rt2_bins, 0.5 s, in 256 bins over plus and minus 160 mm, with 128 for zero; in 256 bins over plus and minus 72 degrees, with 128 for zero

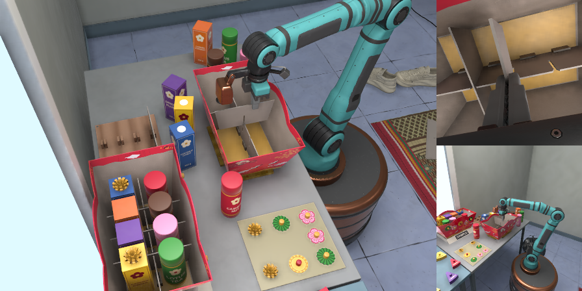R 459 -22 164, 0 0 -100, 34 94 -1, 2. Base. Camera 1160 734 1188, -38 -51 -77, -81 59 1

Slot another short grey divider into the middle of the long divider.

0 129 128 84 128 128 128 255 128 128 128
